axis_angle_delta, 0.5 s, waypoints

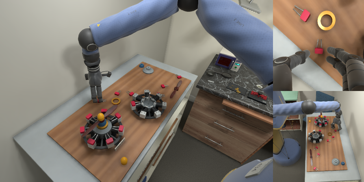R 861 -11 57, -1 0 -100, -84 55 0, 48, tips 0 -36 177, 15 34 178, -15 35 178. Base. Camera 249 267 672, 54 -51 -66, -66 -75 4

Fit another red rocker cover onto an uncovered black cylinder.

position: 0.1 0.0 -1.6; rotation: 0.31 -0.95 0.00 0.5; gripper: 3.4; thumb: 0.0 0.8 0.0; index: 0.0 -0.8 0.0; middle: 0.0 -0.8 0.0
base: 0.0 0.0 0.0
